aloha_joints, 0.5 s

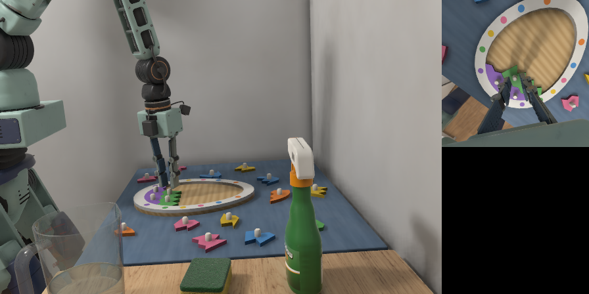R joints 15 40 17 130 -39 12 -22, 395 13 58, 4 5 -100, 85 -53 1, 25. Torso joints 387. Base. Camera 542 -1088 373, -1 98 -21, 100 -1 -6
[0.269, 0.691, 0.290, 2.272, -0.686, 0.204, -0.380, 0.18, 0.387, 0.000, 0.000, 0.000]

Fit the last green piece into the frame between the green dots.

[0.544, 0.797, 0.442, 1.991, -0.570, 0.409, -0.529, 0.18, 0.387, 0.000, 0.000, 0.000]
